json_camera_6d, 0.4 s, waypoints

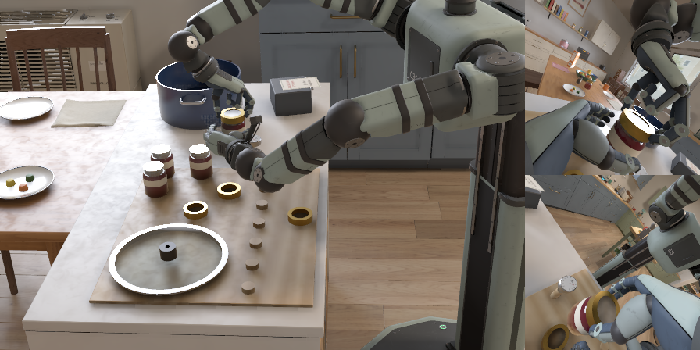R -70 -148 1835, 6 87 50, 100 -7 1, 50, tips 13 7 105, 21 69 105, 6 70 105, -8 36 46. L -75 -105 1829, 24 -36 90, 97 8 -23, 71, tips 12 2 104, 17 -81 105, 4 -81 105, -11 -81 102. Base. Camera 1792, -5 -87 -49
{"right": {"position": [-0.070, -0.148, 1.835], "rotation": [-0.044, -0.494, 0.868, 0.997, -0.071, 0.010], "gripper": 0.050, "thumb": [0.013, 0.007, 0.105], "index": [0.021, 0.069, 0.105], "middle": [0.006, 0.070, 0.105], "ring": [-0.008, 0.036, 0.046]}, "left": {"position": [-0.075, -0.105, 1.829], "rotation": [-0.011, -0.930, -0.368, 0.970, 0.079, -0.228], "gripper": 0.071, "thumb": [0.012, 0.002, 0.104], "index": [0.017, -0.081, 0.105], "middle": [0.004, -0.081, 0.105], "ring": [-0.011, -0.081, 0.102]}, "base": [0.000, 0.000, 0.000]}

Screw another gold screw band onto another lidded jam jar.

{"right": {"position": [-0.070, -0.149, 1.834], "rotation": [-0.263, -0.472, 0.841, 0.963, -0.178, 0.202], "gripper": 0.035, "thumb": [0.016, 0.046, 0.094], "index": [0.018, 0.049, 0.102], "middle": [0.004, 0.049, 0.099], "ring": [-0.008, 0.036, 0.047]}, "left": {"position": [-0.069, -0.113, 1.846], "rotation": [-0.011, -0.930, -0.367, 0.971, 0.078, -0.226], "gripper": 0.071, "thumb": [0.013, 0.003, 0.104], "index": [0.017, -0.082, 0.106], "middle": [0.004, -0.081, 0.105], "ring": [-0.011, -0.082, 0.102]}, "base": [0.000, 0.000, 0.000]}
